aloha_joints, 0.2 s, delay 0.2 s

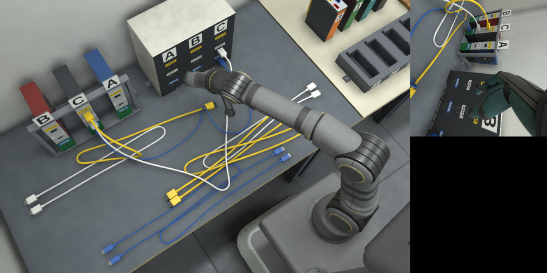R joints -16 10 4 93 -18 27 -32, 577 143 185, 49 -41 -77, 64 77 0, 18, tips 13 18 105, 13 61 105, 5 36 62. Torso joints 443. Base. Camera 87 436 1127, 32 -21 -92, -54 -84 0
[-0.275, 0.171, 0.075, 1.628, -0.316, 0.466, -0.558, 0.22, 0.013, 0.018, 0.105, 0.013, 0.061, 0.105, 0.005, 0.036, 0.062, 0.443, 0.000, 0.000, 0.000]

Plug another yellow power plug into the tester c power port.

[-0.577, 0.306, -0.105, 1.571, -0.853, 0.674, 0.263, 0.22, 0.013, 0.018, 0.105, 0.013, 0.060, 0.105, 0.005, 0.036, 0.062, 0.443, 0.000, 0.000, 0.000]
